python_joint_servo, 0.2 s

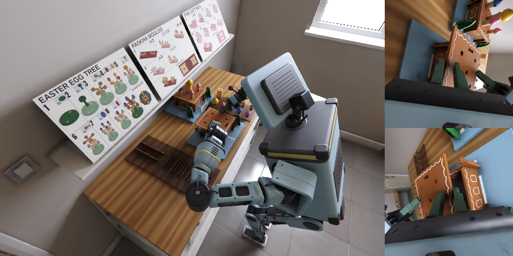R joints 125 62 -93 128 -106 45 -94, 509 -147 992, 50 56 -66, -1 -76 -65, 22. L joints 115 41 -81 124 60 -58 102, 511 32 995, 51 -56 -65, -1 -76 65, 21. Torso joints 378. Base. Camera 177 742 1858, 36 -57 -74, -86 -51 -1
right.servo_j([2.190, 1.078, -1.627, 2.233, -1.845, 0.777, -1.640])
right.gripper.move(0.022)
left.servo_j([1.999, 0.714, -1.406, 2.172, 1.041, -1.014, 1.774])
left.gripper.move(0.021)
torso.move(0.378)
base.move(0.000, 0.000, 0.000)

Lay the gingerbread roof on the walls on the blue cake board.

right.servo_j([2.193, 1.064, -1.627, 2.232, -1.849, 0.782, -1.638])
right.gripper.move(0.017)
left.servo_j([2.001, 0.710, -1.406, 2.168, 1.047, -1.010, 1.765])
left.gripper.move(0.017)
base.move(-0.001, -0.018, 0.000)
